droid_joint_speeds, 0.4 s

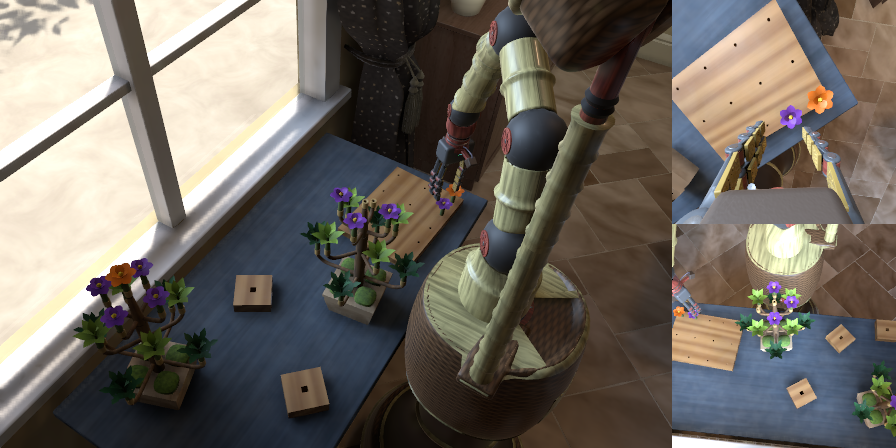R joints 53 15 42 97 2 27 -23, 324 -385 151, 0 3 -100, -52 -85 -2, 60. Torso joints 248. Base. Camera -83 839 1390, 36 -56 -75, -82 -56 3

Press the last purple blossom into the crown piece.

[0.04, 0.13, 0.03, -0.10, 0.00, -0.06, -0.04, 0.55, 0.000, 0.000, 0.000, 0.000]
